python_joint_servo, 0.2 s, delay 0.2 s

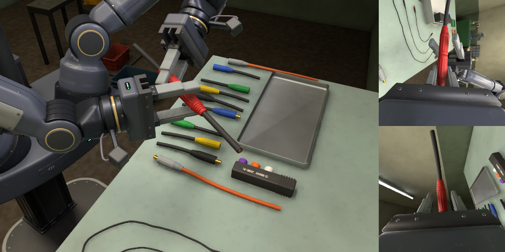R joints 0 28 20 119 135 43 -80, 515 48 288, 61 79 2, -7 8 -99, 46. L joints 57 44 90 104 -15 47 25, 450 60 286, 16 -86 -48, -14 -50 85, 21. Torso joints 479. Camera 776 -342 640, -42 62 -66, 82 57 1
right.servo_j([0.000, 0.494, 0.350, 2.070, 2.361, 0.747, -1.395])
right.gripper.move(0.046)
left.servo_j([0.989, 0.759, 1.574, 1.817, -0.265, 0.822, 0.434])
left.gripper.move(0.021)
torso.move(0.479)

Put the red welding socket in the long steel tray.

right.servo_j([-0.184, 0.443, 0.250, 2.075, 2.640, 0.595, -1.661])
left.servo_j([1.008, 0.567, 1.540, 1.889, -0.366, 0.719, 0.467])
left.gripper.move(0.012)
